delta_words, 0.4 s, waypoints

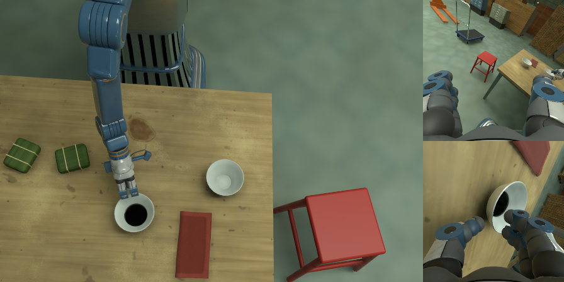R -177 1243 330, 17 77 -61, 20 -63 -75, 27, tips 0 -25 116, 15 24 117, -15 24 117. L 194 1003 1125, 45 33 -83, -73 -39 -56, 115, tips 0 72 116, 15 -71 117, -15 -71 117. Camera 1325, 6 93 36, 100 -6 0

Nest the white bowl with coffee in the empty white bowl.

R right 4 down 20 near 14 tipaway 0 close 13t500507500i500493500m500493500 L right 0
